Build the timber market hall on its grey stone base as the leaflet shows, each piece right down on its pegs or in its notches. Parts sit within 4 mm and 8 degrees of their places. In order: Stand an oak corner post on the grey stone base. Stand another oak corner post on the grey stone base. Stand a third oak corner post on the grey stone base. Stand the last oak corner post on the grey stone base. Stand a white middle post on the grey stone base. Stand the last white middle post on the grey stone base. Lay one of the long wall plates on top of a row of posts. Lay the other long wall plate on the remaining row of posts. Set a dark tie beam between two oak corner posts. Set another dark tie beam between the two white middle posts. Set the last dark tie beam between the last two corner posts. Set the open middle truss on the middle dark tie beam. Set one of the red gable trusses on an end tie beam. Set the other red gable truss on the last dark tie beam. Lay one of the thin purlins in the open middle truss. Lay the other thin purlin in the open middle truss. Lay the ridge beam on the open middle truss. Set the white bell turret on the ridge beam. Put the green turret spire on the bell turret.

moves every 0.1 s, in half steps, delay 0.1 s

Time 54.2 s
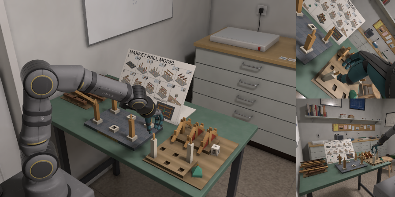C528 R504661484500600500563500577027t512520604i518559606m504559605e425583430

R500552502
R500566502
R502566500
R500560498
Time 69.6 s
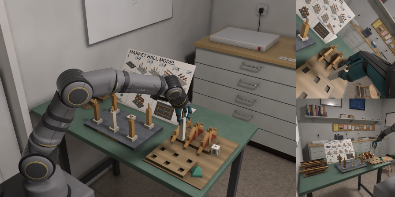C528 R530652488500600500562500578014t513527604i518553606m503553605e447590432

R410460619
R410464619
R409466621
R410468619
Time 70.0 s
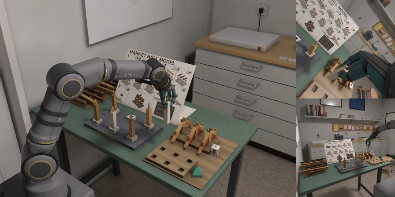C528 R516645506500600500562501578014t513527604i518553606m503553605e440588437

R409468621
R407470621
R407472621502502500500
R407482621
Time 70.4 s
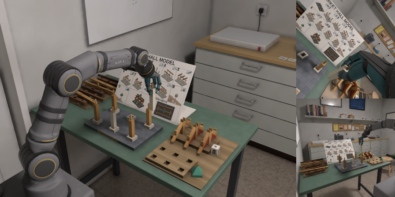C528 R502640525499600499562501578014t513527604i518553606m503553605e437588443

R410496619
R413520614500500498500
R422546602
R439580579
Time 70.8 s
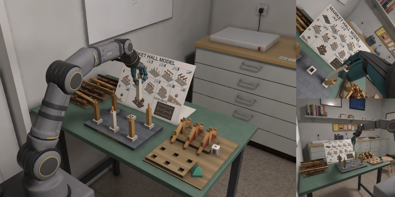C528 R487639544499600500563501578014t513527604i518553606m503553605e436592453

R459606556
R476618531
R488616514
R497592503
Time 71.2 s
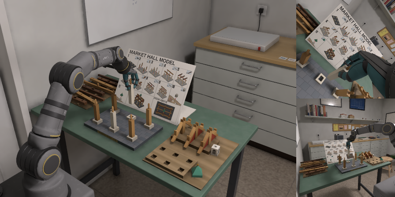C528 R479650554500600499563500578014t513527604i518553606m503553605e435596461

R500568500
R502540499
R500522498
R500510498
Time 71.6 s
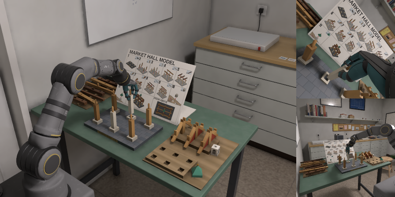C528 R479665555500600500563500578014t513527604i518553606m503553605e436598463

hold
hold
hold
hold
hold
